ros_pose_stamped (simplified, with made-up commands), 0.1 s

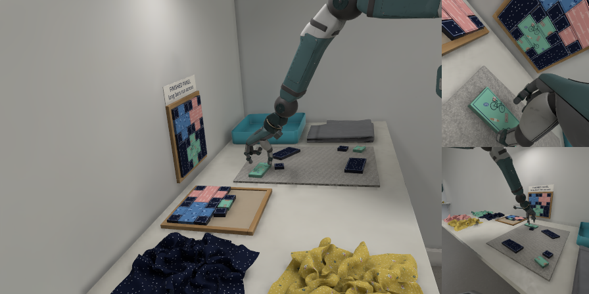R 556 -424 47, -8 -16 -98, 89 -46 0, 36, tips 15 11 124, 15 83 125, 6 43 74. Base. Camera 685 837 518, 0 -95 -30, -99 3 -10
pose: {position: {x: 0.5562, y: -0.4241, z: 0.0474}, orientation: {x: 0.852, y: 0.516, z: -0.076, w: 0.047}}
gripper: {position: 0.0364}
thumb: {thumb_x: 0.0147, thumb_y: 0.0115, thumb_z: 0.1243}
index: {index_x: 0.0151, index_y: 0.0827, index_z: 0.1253}
middle: {middle_x: 0.0060, middle_y: 0.0431, middle_z: 0.0741}
base: {forward: 0.0000, left: 0.0000, turn_left: 0.000}

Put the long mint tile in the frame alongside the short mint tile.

pose: {position: {x: 0.5550, y: -0.4254, z: 0.0475}, orientation: {x: 0.852, y: 0.515, z: -0.077, w: 0.048}}
gripper: {position: 0.0366}
thumb: {thumb_x: 0.0149, thumb_y: 0.0117, thumb_z: 0.1243}
index: {index_x: 0.0151, index_y: 0.0831, index_z: 0.1253}
middle: {middle_x: 0.0060, middle_y: 0.0431, middle_z: 0.0743}
